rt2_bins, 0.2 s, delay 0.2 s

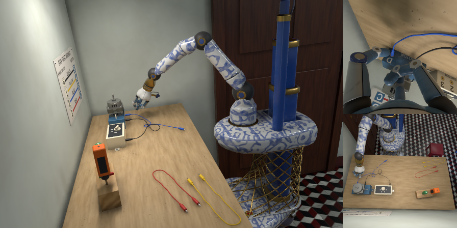R 623 -254 69, 50 -22 -84, 23 97 -11, 20, tips 0 -33 142, -18 -10 95, 1 0 140. Base. Camera 600 1304 664, -11 -92 -39, -98 16 -10

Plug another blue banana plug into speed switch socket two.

0 117 140 132 154 126 84 218 128 128 128 128 128 128 128 128 128 128 128 128
